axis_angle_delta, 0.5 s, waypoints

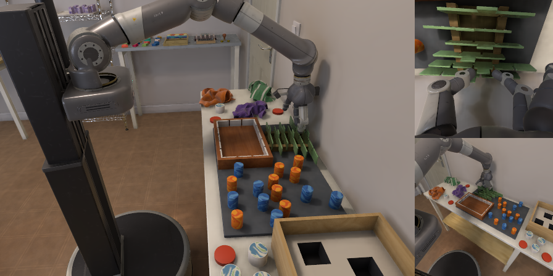R 778 -98 910, 7 -2 -100, 30 95 0, 36, tips 0 -31 176, 30 125 157, 0 29 178, -30 125 157. Camera 198 -930 1453, 20 82 -53, 97 -26 -4

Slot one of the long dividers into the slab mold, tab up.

position: 0.0 0.0 -0.8; rotation: 0.06 -1.00 0.02 0.1; gripper: 1.2; thumb: 0.0 0.9 -0.2; index: 0.0 -0.6 0.6; middle: 0.0 -1.5 -0.4; ring: 0.0 -0.6 0.6
